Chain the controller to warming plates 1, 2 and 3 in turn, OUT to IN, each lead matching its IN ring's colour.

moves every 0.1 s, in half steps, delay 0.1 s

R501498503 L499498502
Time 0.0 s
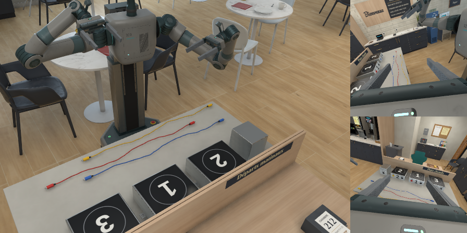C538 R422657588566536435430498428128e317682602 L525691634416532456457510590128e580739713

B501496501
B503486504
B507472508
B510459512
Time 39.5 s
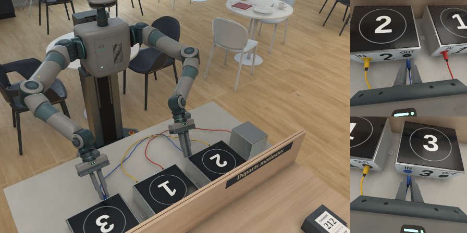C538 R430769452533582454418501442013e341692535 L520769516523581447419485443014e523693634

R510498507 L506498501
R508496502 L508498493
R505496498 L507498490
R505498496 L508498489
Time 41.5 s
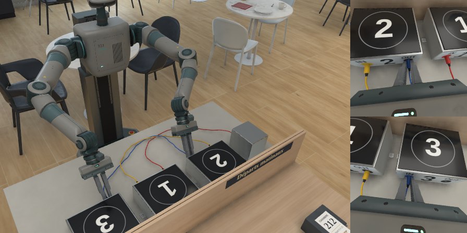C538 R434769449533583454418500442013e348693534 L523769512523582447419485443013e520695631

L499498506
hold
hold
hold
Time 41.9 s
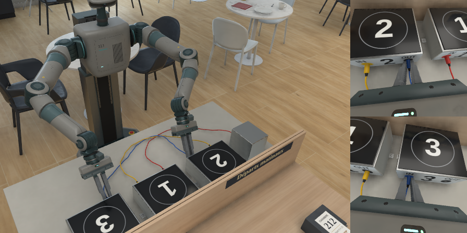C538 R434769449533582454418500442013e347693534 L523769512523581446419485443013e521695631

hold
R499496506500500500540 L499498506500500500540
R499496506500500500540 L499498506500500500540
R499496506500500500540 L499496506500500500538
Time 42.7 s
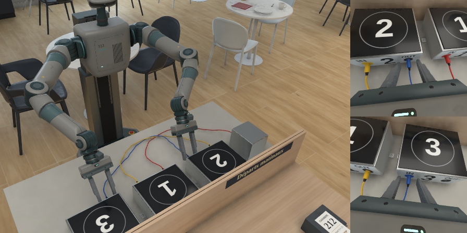C538 R434769450533582454418501442056e347693535 L523769513523581446419485443056e521694632

R480446533 L484446534
R469432545 L474432548
R462422559 L463420560
R456418569e427450513 L457418568e528438533
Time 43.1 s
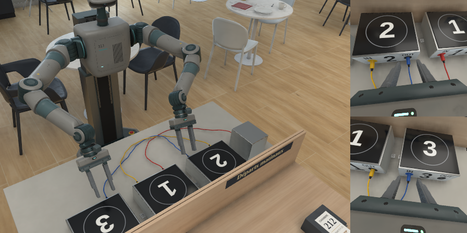C538 R430760455533582453418500442056e338687535 L519760519523581446419485443056e525687637

R455426571 L452424567
R458436566 L456436565
R466454554 L463454553
R475466541 L472468539
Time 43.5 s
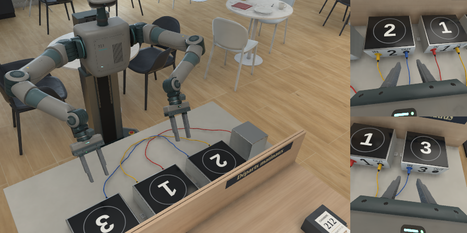C538 R423749465533582453418500442056e326681538 L512749529524581446419485443056e530678642

R486480526 L483480523
hold
hold
L500498504
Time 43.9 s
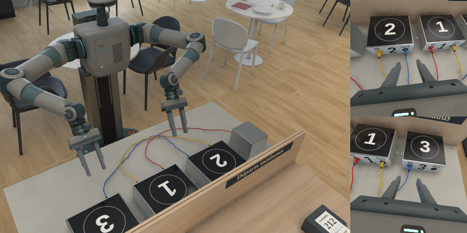C538 R421746468533582453418500442056e323680539 L510747531523581446419485443056e530677643

hold
hold
hold
hold
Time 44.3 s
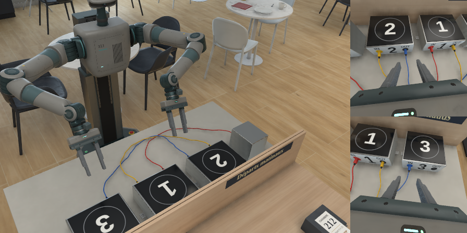C538 R421746468533582453418500442056e323680539 L510747531523581446419485443056e530677644

hold
hold
hold
hold
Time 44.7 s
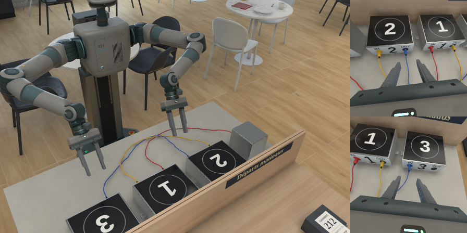C538 R421746468533582453418500442056e323680539 L510747531523581446419485443056e530677644

done
